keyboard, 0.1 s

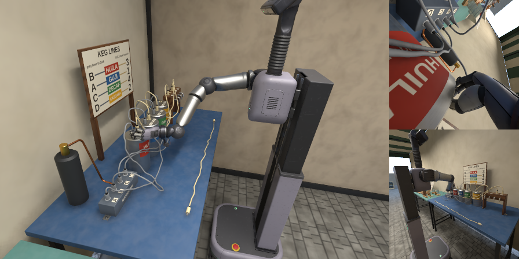R -255 501 855, -93 0 37, -37 -13 -92, 12, tips 9 28 104, 21 53 106, 4 51 107, -9 36 46. Base. Camera 726, 3 48 88, 100 -5 0

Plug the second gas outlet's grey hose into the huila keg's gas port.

> z7 thumb 1 -2 0 index 0 2 0 middle 0 1 0
